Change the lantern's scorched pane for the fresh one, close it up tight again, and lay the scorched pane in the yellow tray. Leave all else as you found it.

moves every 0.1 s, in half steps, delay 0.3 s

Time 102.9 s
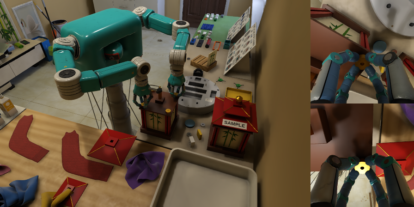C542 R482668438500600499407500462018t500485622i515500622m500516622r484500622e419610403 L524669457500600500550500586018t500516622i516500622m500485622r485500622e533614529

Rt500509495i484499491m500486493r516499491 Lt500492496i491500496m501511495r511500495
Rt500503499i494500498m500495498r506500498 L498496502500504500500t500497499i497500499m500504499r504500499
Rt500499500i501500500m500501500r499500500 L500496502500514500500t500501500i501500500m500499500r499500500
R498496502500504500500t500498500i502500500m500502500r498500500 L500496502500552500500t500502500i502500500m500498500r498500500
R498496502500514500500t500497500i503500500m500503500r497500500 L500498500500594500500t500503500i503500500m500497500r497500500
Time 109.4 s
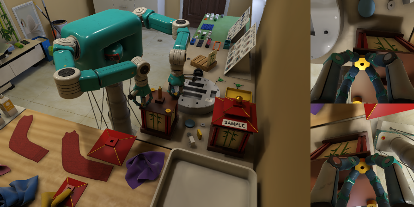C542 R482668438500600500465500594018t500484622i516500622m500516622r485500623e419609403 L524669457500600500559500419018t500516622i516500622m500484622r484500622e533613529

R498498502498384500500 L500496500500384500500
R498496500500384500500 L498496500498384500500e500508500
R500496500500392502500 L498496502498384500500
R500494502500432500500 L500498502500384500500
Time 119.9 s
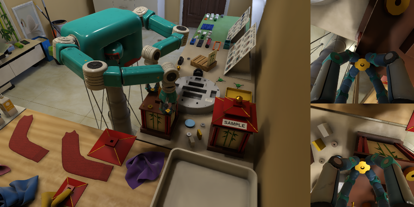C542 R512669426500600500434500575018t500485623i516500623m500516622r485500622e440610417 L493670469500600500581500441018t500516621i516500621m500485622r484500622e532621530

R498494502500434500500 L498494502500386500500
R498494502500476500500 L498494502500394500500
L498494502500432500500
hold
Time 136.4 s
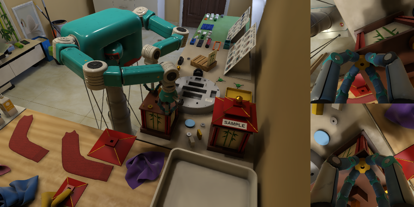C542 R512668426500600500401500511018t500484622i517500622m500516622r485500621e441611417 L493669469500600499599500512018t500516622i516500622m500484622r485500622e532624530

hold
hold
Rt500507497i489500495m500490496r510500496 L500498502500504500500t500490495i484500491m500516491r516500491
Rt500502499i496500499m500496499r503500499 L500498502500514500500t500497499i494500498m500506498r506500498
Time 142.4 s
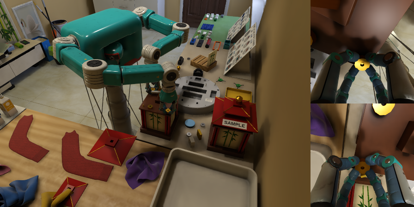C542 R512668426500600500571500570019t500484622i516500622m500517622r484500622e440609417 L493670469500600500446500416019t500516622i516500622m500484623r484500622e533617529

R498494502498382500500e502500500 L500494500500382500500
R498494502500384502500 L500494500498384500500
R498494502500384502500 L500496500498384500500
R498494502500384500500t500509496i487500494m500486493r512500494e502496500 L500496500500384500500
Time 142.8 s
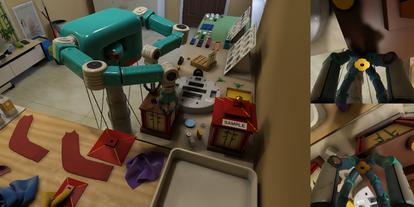C542 R512668426500600500493500600019t500484622i516500622m500516622r484500622e440610417 L493669469500600500528500404018t500516622i516500622m500484622r484500622e532619530

R498494502500384500500t500511495i485500493m500484492r514500493 L500494500500382500500
R498494502500382500500t500512494i483500491m500482490r517500491 L500494502498382500500
R498496502500392500500t500511494i485500492m500484491r514500492 L500496502498384500500
R498496502500432500500t500510495i487500493m500486493r512500494 L500496502500384500500t500489494i483500491m500518490r517500491e496520500
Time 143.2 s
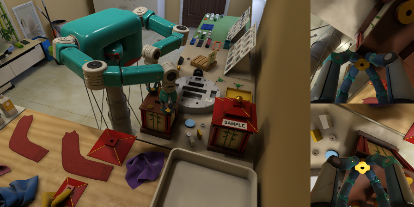C542 R512668426500600500419500559019t500484623i516500622m500516622r484500622e441610417 L493669469500600500591500459018t500516622i516500622m500484622r484500622e532621530

L498496502500392500500t500488494i481500490m500520489r519500490
L500496502500432500500t500489494i483500491m500518490r517500491
L500496502500476500500t500491495i486500493m500515492r513500493
Lt500491496
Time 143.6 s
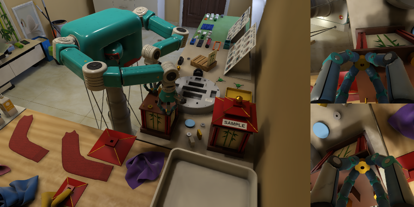C542 R512668426500600500400500500019t500484623i516500622m500516622r484500622e440611417 L493669469500600500590500543019t500516622i516500622m500484622r484500622e532624530

Lt500490495i484500492m500517491r516500492
Rt500507497i490500496m500489495r509500496 Lt500492496i487500494m500514493r513500494
Rt500502499i496500499m500496499r503500499 L498496502500504500500t500497499i495500498m500505498r505500498
Rt500499500i501500500m500501500r499500500 L498496502500514500500t500501500i501500500m500499500r499500500
R498496502498502500500t500498500i502500500m500502500r498500500 L500496502500552500500t500502500i502500500m500498500r498500500
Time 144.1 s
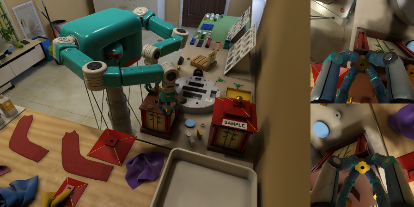C542 R512668426500600500400500501019t500484623i517500622m500516622r484500622e440611417 L493669469500600500580500560019t500516622i516500622m500484623r484500622e532625530

R498496502500512500500t500497500i503500500m500503500r497500500 L500496500500592498500t500503500i503500500m500497500r497500500
R498496502500552500500t500496500i504500500m500504500r496500500 L498496500500612498500t500504500i504500500m500496500r496500500
R498498502500594500500t500494500i505500500m500505500r495500500e502494502 L498498502500616500500t500505500i506500500m500494500r495500500
R498498500500612498500r495500500 L498498502500616500500t500504500r495500500
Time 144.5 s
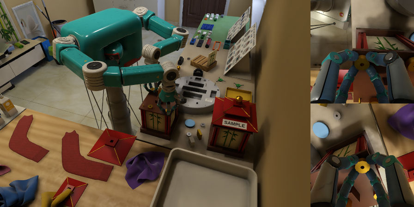C542 R512668426500600500400500502023t500482623i519500623m500518623r482500622e440611417 L493669469500600500593500536023t500518622i518500623m500481623r482500623e532624530

R500496500500616498500m500503500r496500501 L498498502500616500500t500503500
R498498500500618500500i502500500e498500500 L498498500500618498500
R498496502500616500500 L498496500500618498500
R498496502500616500500m500501500 L498496502502616500500
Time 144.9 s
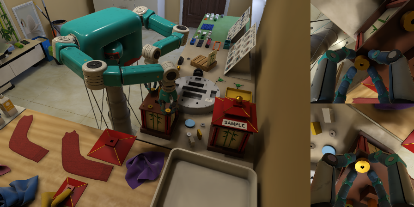C542 R512668426500600500424500565033t500476623i523500623m500523623r477500622e440610417 L493669469500600499588500453034t500523623i524500623m500476623r477500623e532621530

R498496502500616498500e500490500 L498496502500616500500
R498498502500616498500 L498498502500616500500
R498496502500616500500 L500496502500616498500
R498498502500618500500 L498498500500618498500
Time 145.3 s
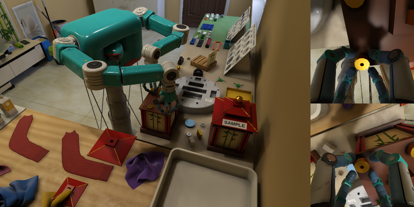C542 R512668426500600500501500600035t500476623i525500623m500524623r476500623e440610417 L493669469500600500520500402036t500524623i525500623m500475623r476500623e532619529

R500496500500618498500 L498498500500618500500
R498496502500616498500e502492500 L498496502500616500500
R498496502500616500500 L500496502500616500500
R498496502500616500500 L498498502502614498500
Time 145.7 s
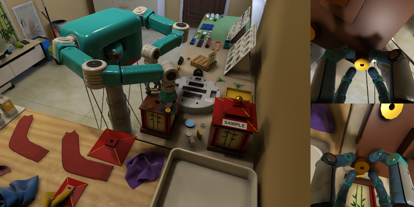C542 R512668426500600500577500563036t500476623i525500623m500524623r476500623e440609417 L493669469500600499437500422036t500524623i525500623m500475623r476500623e533617529

R498498502500616498500 L498498502500616498500
R498498500500616498500e502496500 L498496502500616500500
R500496502500616498500 L500496502502616500500
R500496502500616498500 L500498502502618500500
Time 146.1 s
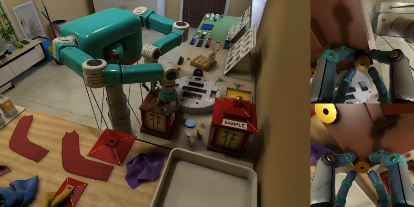C542 R511668426500600500598500481036t500476623i525500623m500524623r476500623e440608417 L493669469500600500400500497036t500524623i525500623m500475623r476500623e533616529

R498498502500616500500e502492502 L498498500500616500500
R498498500500616500500 L498496500500616498500
R500496502500616498500 L498496502500616498500
R498496502500616498500 L498498502500616500500
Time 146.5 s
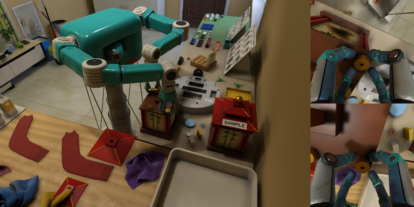C542 R512668426500600500549500413036t500476623i525500623m500524623r476500623e440608417 L493669469500600500434500575036t500524623i525500623m500475623r476500623e533614530

R498496500500618498500e500490502 L500498500500610500500e502498502
R500498500500618498500 L500498502500568500500
R500496500500610500500 L500496502500526500500
R498496502500566500500
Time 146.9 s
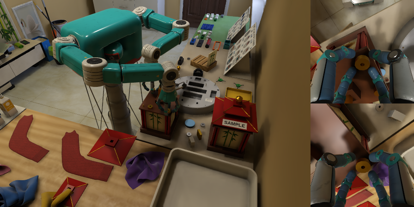C542 R511668426500600500466500406036t500476623i525500623m500524623r476500623e441607417 L493669469500600499513501599036t500524623i525500623m500475623r476500623e533614530

R498496502500524500500
L498498502
hold
Rt500504500i497500500m500497500r504500500 Lt500497500i496500500m500504500r503500500
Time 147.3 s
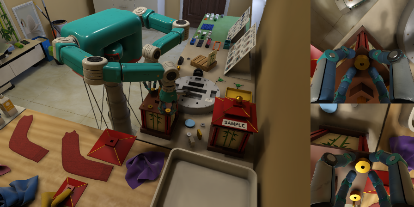C542 R512668426500600500417500445036t500476623i525500623m500524623r476500623e441605418 L493669469500600499534501594036t500524623i525500623m500475623r476500623e533613530

R498498502498496500500t500505500i490500500m500490500r505500500 Lt500491500i490500500m500505500r509500500
R498498502498494500500t500505500r505500500 Lm500505500
R500496502500492500500t500505500i496500500m500495500r505500500 L498498500500496498500t500496500i495500500m500505500r504500500
R500496502500484500500t500505500m500497500r505500500 L498498500500494498500i497500500m500505500r504500500
R498498502500446500500t500501499i496500498m500496498r503500498 L498496500500492500500i499500500m500503500r501500500
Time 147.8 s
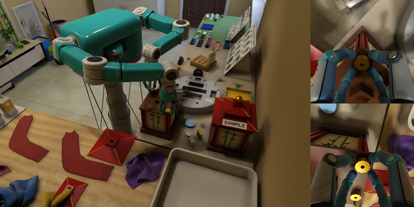C542 R512668426500600500417500444030t500478623i522500623m500522623r478500623e441605418 L493669469500600499534501594030t500521623i522500623m500477623r478500623e533613530

R498498502500406500500t500505497i489500495m500489495r509500495e496500498 L500496502500484502500t500494497i490500495m500508496r509500496
R498496500500388500500t500509495i483500492m500483491r514500492 L498498502500446500500t500488494i482500490m500515491r516500491e502510504
R498496502500386502500t500510495i483500492m500483491 L498498502500406500500i483500491m500514492
R498496502500384502500 L498496502500388500500
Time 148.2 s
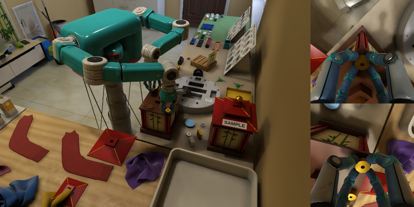C542 R512668426500600499430499429022t500483623i518500623m500518624r483500623e441606417 L493669469500600499530500595022t500518623i518500624m500482623r483500623e533613529

R498496502500384502500i483500491m500483491r514500493 L498496502498386500500t500490496r514500493
R498494502500382500500 L498496500498384500500
R498494504500384500500e498500498 L498496500498384500500
R498496504500384502500t500508496i485500493m500485492r512500494 L498496500500384500500
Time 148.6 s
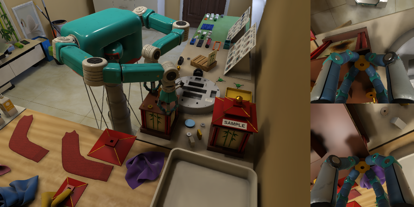C542 R512668426500600499506499400019t500484622i516500622m500516623r484500622e441607417 L493669469500600500472500596019t500516622i516500623m500484622r484500622e533615529

R498496502500384502500t500510495i483500491m500482491r514500493 L498496500498384500500t500488494i482500491m500515493r517500491
R498494502500384502500t500511494i481500489m500480489r516500491 L498496500498382500500t500487493i480500489m500517491r519500490
R496496502500384502500t500513493i479500488m500478487r518500490e500498500 L498496500498384502500t500485492i478500488m500519490r521500488
R498496502500384502500 L498496500498384502500t500486492i478500487m500519489
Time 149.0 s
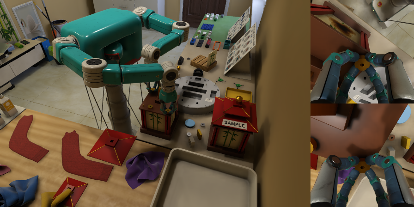C542 R512668426500600499581499441019t500484622i516500622m500516623r484500622e440608417 L493669469500600500409500541019t500516623i516500623m500484622r484500622e533615529

R498494502500384502500 L498496500500384500500
R496494502500384500500 L498496500500384500500t500488494i482500490m500516492r518500490
R496496502500384500500 L498496500498384500500t500490495i484500492m500514493r516500492e500512502
R498494502498384502500 L500496502498384500500t500488494i482500490m500516492r518500490
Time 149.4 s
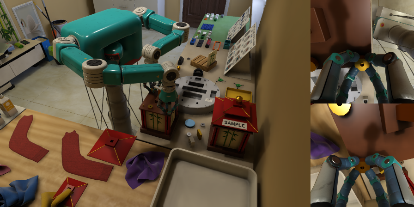C542 R512668426500600500597500523018t500484622i516500622m500516622r484500622e440608417 L493669469499600499410499457018t500515622i516500623m500484622r484500622e533616530

R498494502498384502500 L500496500500384500500t500487493i479500488m500518490r520500488
R498496502500386500500e502498500 L498496500500386500500t500488494i481500490m500516492r518500490
R498496502500384500500 L498496502500384500500t500490495i483500491m500514493r516500492
R498494502500382502500 L500496502500384500500t500488494i481500490m500516492r518500491
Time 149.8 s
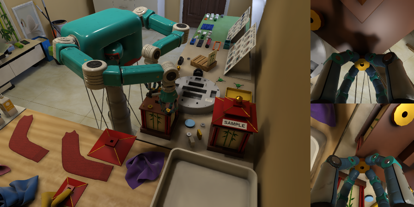C542 R512668426500600500545500589018t500484622i516500622m500516622r484500622e440610417 L493669469500600499475499403019t500515622i516500623m500484622r484500622e533618530

R498494502500384502500t500511494i481500490m500481489r516500492 L500496502500384500500t500487493i479500488m500518490r520500489
R498496502500384500500t500509495i483500492m500483491r514500493e502498500 L498498502498384500500t500486492i478500487m500519489r521500488
R498498502500384500500t500511494i481500490m500481489r516500492 L498498502498384500500e498516500
R498496502500384500500t500513493i479500488m499479487r518500490 L498498502500384500500
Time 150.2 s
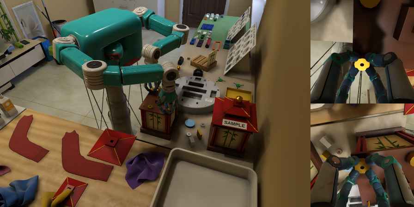C542 R512668426500600500461500592018t500484622i516500622m500516622r484500622e440610417 L493669469500600500557500418019t500515622i516500623m500484622r484500622e532619530

R498496502500392500500 L498496502500384500500
R500494502500432500500 L498496500500384500500
R498490502500476500500 L498496502500392502500
Rt500510495i482499490m499482490r514499493 L498494502500432502500
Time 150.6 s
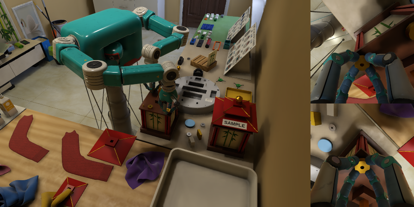C542 R512668426500600500405500530018t500484622i516500623m500515622r484500622e440610417 L493669469500600499600500491018t500515622i516500623m500484622r484500622e532622530

Rt500508496i485499492m499485492r511499495 L498490502500476500500
Ri485499492m499485492r511499495 Lt500488493i481500489m500515492r518500490
Ri485499492m499485492r511499495 Lt500490495i484500491m500512494r515500492
Ri485499492m499485492r511499494
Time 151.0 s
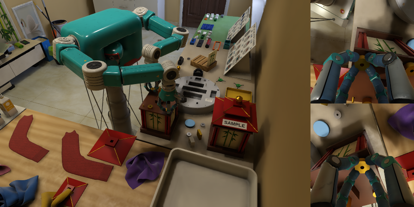C542 R512667426500600500400500500018t500484622i516500622m500515622r484500622e440610417 L493669469500600500581500559018t500515622i516500623m500484622r484500622e532623530

hold
R500494500498502500500 L500496502500502500500i484500492
R500486502498508500500 L500486502500510500500
R496478502500522500500 L500478500500522500500
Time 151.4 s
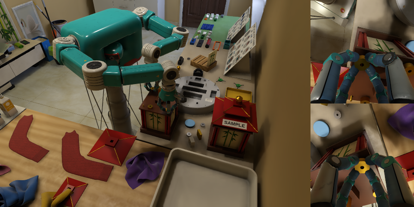C542 R512667426500600500400500500019t500484622i516500622m500516622r484500622e440610417 L493668469500600500580500560019t500515622i516500623m500484622r484500622e532623529

R488474503500552498500i485499492m499485492r511499495e490484491 L506474496500552500500
R480478507500582498500e485482487 L516478493500580498500
R469490512500598500500t500509495i484499491m499484491r512499494e477486481 L529490490500596498500i483500491m500513494r516500492
R461506516500602500500t500511495i481499490m499482490r515499493 L535506486500602500500t500488493i481500489m500515492r518500490
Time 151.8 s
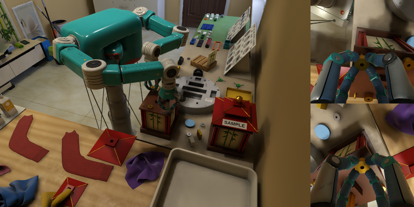C542 R511664426500600500401500513019t500484622i516500622m500516622r484500622e440609417 L494665469500600500587500549019t500515622i516500623m500484622r484500622e532622529

R467518512500596498500t500512493i480499488m499480488r517499491 L529518488500596500500t500486492i479500487m500517491r520500488
R479524509500584498500t500513493i479499488m499479488r518499491 L518524493500586500500i478500487m500518491r521500488
R490522505502556500500i479499488m499479488r517499491 L508524498500556500500m500518490
R496518502502526500500i479499488m499479488r517499491 L502518502498526500500
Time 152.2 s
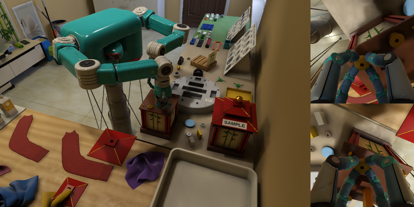C542 R505664429500600499434500575019t500484622i516500622m500516622r484500622e436607413 L500665466500600500598500481018t500515622i516500623m500484622r484500622e533619530

R498510502500510500500t500510495i482499490m499482490r514499493 L498508502498510500500t500488494i481500490m500515493r518500490
Rt500508496i485499492m499485492r511498495 L498500500t500490495i484500492m500511495r515500492
Ri485499492m499485492r511498495
Ri485498492m499485492r511498495
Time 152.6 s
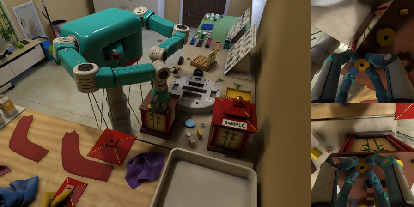C542 R503669430500600500463500593018t500484622i516500622m500515622r484500622e433610411 L502670465500600499585500448018t500515622i516500622m500484622r484500622e533620531

Rt500506497i488499494m499488494r508499496 L498498502t500493496i488500494m500509496r512500494
R500498502500498500500t500502499i496500498m500496498r503500499 L498498502500498500500t500497499i496500498m500503499r504500498
R500498502500496500500t500499500i501500500m500501500r499500500 L498498502500496500500t500501500i501500500m500499500r499500500
R498496500t500498500i502500500m500502500r498500500 Lt500502500i502500500m500498500r498500500
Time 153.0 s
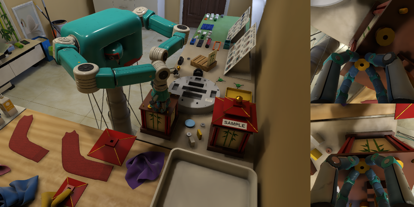C542 R503669430500600500464500593019t500483622i516500622m500516622r484500622e434610411 L502670465500600499585500447019t500515622i516500623m500483622r484500622e533620531

R498494500t500497500i503500500m500503500r497500500 L498494502t500503500i503500500m500497500r497500500
R498482502t500497500r497500500 L498482502t500504500i504500500m500496500r496500500
R500466502500496500500t500499500m500502500 L502468504500502498500t500508500i508500500m500492500r492500500
R498442502500482500500t500499500i503500500m500504500r497500500 L517458521500514498500
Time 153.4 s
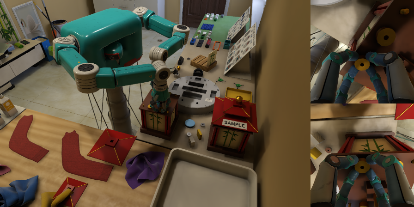C542 R503669430500600500462500593023t500481622i518500623m500518623r482500622e434610411 L502670465500600499586500449023t500518623i518500623m500482623r482500623e533620531

R498420504500464500500t500498501r497500501e500454504 L534454544500528500500
R499404516498446500500 L555460567500538500500
R498400536500432500500i502500501 L568470584500540500500
R494422568500428500500t500499500 L571476590502542500500
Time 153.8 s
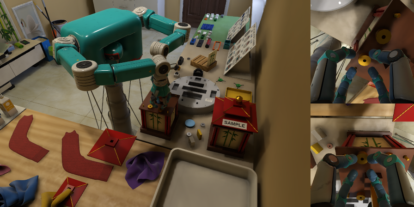C542 R503660430500600500454500589028t500479622i521500623m500521623r479500622e434607412 L504664468500600499582499443037t500525623i525500623m500475623r475500623e535617532

R493456586500434502500t500499500 L571476588502542500500
R494502568500448502500 L566478580502538500500
R498538538500464500500 L558480569500532500500
R497560514500482500500e506528498 L539486548500522500500
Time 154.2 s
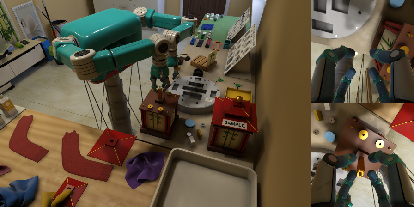C542 R502643440500600500417500556032t500477623i523500623m500523623r478500623e435597414 L519657485500600499561499420039t500526623i526500623m500473623r474500623e546614549

R498560506 L522490529502514500500e506502530
R498548502 L509494515
R498536500 L502496506500502500500
R498516500500500498500
